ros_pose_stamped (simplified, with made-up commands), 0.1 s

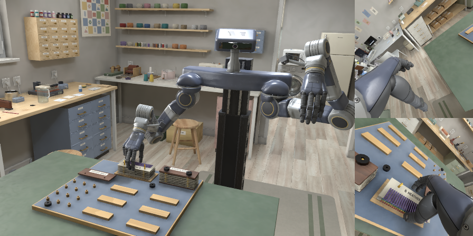R 416 -326 895, 0 0 -100, 100 -1 0, 66, tips 15 6 124, 24 87 125, 6 87 125, -10 39 65, -21 38 59. L 443 323 1212, 0 0 -100, -100 0 0, 96, tips 15 12 123, 21 -106 124, 4 -106 125, -13 -107 122, -28 -104 102. Base. Camera 1509 271 1482, -90 -34 -29, -36 93 3
right_pose: {position: {x: 0.4158, y: -0.3263, z: 0.8945}, orientation: {x: -0.711, y: -0.703, z: 0.000, w: 0.000}}
right_gripper: {position: 0.0662}
right_thumb: {thumb_x: 0.0147, thumb_y: 0.0061, thumb_z: 0.1243}
right_index: {index_x: 0.0237, index_y: 0.0872, index_z: 0.1251}
right_middle: {middle_x: 0.0060, middle_y: 0.0875, middle_z: 0.1254}
right_ring: {ring_x: -0.0096, ring_y: 0.0395, ring_z: 0.0648}
right_little: {little_x: -0.0215, little_y: 0.0381, little_z: 0.0586}
left_pose: {position: {x: 0.4429, y: 0.3227, z: 1.2115}, orientation: {x: 0.707, y: -0.707, z: 0.000, w: 0.001}}
left_gripper: {position: 0.0960}
left_thumb: {thumb_x: 0.0150, thumb_y: 0.0120, thumb_z: 0.1231}
left_index: {index_x: 0.0211, index_y: -0.1057, index_z: 0.1242}
left_middle: {middle_x: 0.0040, middle_y: -0.1062, middle_z: 0.1253}
left_ring: {ring_x: -0.0125, ring_y: -0.1069, ring_z: 0.1216}
left_little: {little_x: -0.0282, little_y: -0.1044, little_z: 0.1022}
base: {forward: 0.0000, left: 0.0000, turn_left: 0.000}

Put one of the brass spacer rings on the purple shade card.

right_pose: {position: {x: 0.4159, y: -0.3260, z: 0.9124}, orientation: {x: -0.711, y: -0.703, z: 0.000, w: 0.000}}
right_gripper: {position: 0.0667}
right_thumb: {thumb_x: 0.0149, thumb_y: 0.0061, thumb_z: 0.1243}
right_index: {index_x: 0.0237, index_y: 0.0865, index_z: 0.1251}
right_middle: {middle_x: 0.0060, middle_y: 0.0874, middle_z: 0.1254}
right_ring: {ring_x: -0.0097, ring_y: 0.0405, ring_z: 0.0663}
right_little: {little_x: -0.0213, little_y: 0.0382, little_z: 0.0589}
